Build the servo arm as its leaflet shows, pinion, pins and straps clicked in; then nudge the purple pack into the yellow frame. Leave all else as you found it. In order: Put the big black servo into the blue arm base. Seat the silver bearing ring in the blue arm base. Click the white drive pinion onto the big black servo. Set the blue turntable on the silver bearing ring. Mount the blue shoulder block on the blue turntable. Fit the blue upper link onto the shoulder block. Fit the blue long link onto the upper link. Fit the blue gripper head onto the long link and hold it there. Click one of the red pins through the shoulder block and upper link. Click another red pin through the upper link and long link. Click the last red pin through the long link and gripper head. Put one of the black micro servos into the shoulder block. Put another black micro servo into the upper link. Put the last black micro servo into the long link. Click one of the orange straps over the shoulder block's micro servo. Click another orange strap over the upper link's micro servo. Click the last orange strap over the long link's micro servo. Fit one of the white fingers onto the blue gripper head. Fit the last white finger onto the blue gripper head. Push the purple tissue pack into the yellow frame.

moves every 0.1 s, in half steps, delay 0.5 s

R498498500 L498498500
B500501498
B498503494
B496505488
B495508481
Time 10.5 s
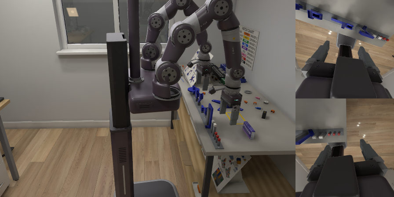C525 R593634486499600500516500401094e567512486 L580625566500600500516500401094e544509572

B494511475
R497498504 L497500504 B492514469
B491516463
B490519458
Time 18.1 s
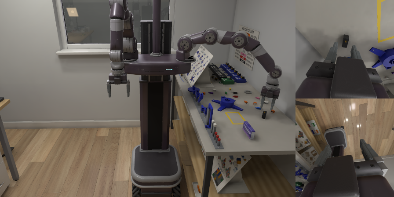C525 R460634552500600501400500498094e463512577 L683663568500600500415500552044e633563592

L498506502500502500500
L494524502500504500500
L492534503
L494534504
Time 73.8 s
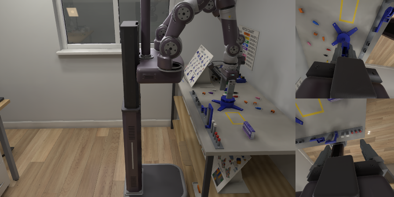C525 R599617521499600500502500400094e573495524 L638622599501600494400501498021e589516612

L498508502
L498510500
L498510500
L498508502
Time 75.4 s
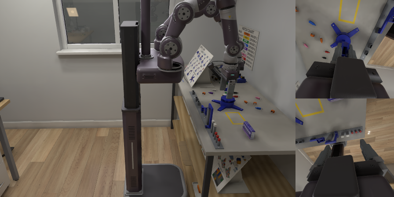C525 R599617521499600500502500400094e573495524 L637632599501600495400501498021e592522611

L498498500500500500511
hold
hold
hold
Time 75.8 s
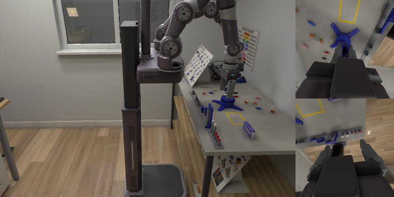C525 R599617521499600500502500400094e573495524 L638633600501600495400501498021e592523611

hold
hold
L498478502
L496458502
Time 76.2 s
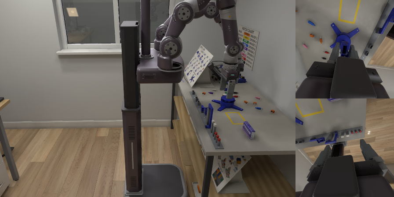C525 R599617520499600500502500400094e573495524 L638633599501600495400501498032e592523611

L483448493500496500500
L465450479502494500500
L443474460502492500500
L426508446502488502500
L434546451502488502500
L449576464502488502500
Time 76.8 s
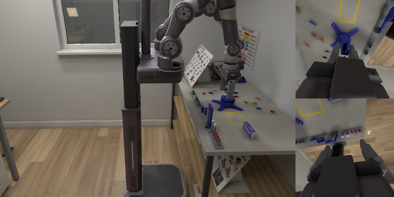C525 R599617521499600500502500400094e573495524 L637627599501600495400501497032e589517611

R500500502 L460592475502488502500
L469594480502490500500
L477578486500492498500
L483556491500494498500
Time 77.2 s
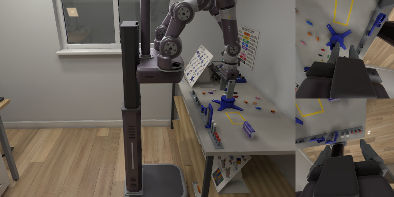C525 R599617521499600500502500400094e573495524 L626624591501600497400501491032e583512606

L490528495
L496508500498498500500
L498500502
hold
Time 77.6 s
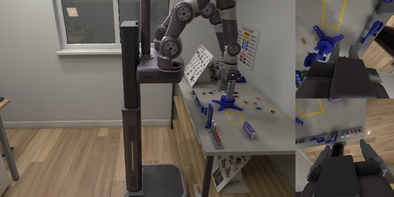C525 R599617521499600500502500400094e573495524 L617645584500600499402500482032e587527597

hold
hold
B498503495
B493512482
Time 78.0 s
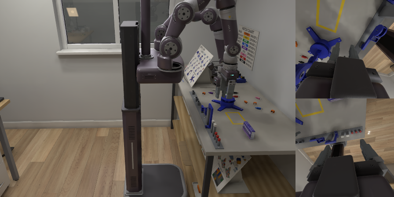C525 R599617520499600500502500400094e573495524 L615651583501600499402500479032e588530596

B486524464
B480533450
B477538443
B478539442
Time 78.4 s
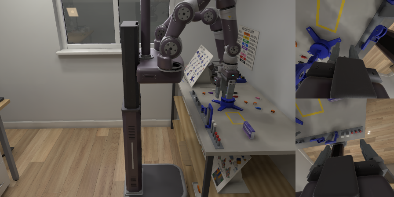C525 R599617520499600500502500400094e573495524 L615651583501600499402500479032e588530596

B481534449
B485524463
B492512481
hold
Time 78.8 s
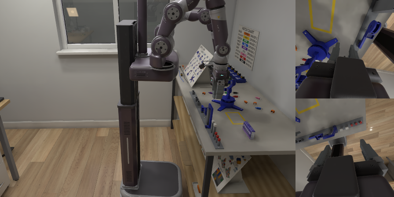C525 R581617523499600500487500401094e556495530 L607650582501600499400501493032e582529599

hold
hold
hold
hold
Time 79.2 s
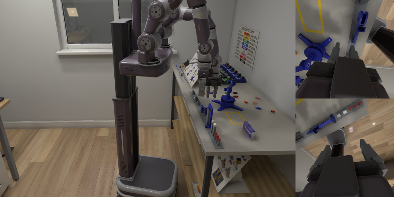C525 R568617527500600500476500403094e545496536 L600650583500600498400501505032e578530602

L482508499500498500496
L464520491500494500500
L452530484500492500500
L450536483500490500500
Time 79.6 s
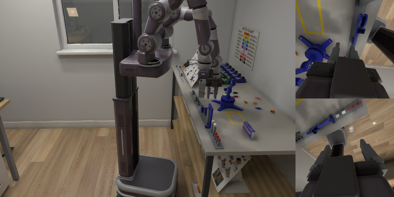C525 R569617525499600501476501403094e545495536 L601651582500600499400500505032e578530602

L464536491
L481530497500496500500
L494516501
hold
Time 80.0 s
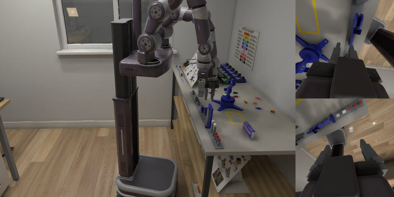C525 R569617526499600500476500403094e545495536 L596654581500600499400500502028e576531600

hold
hold
L498518498
L499536496
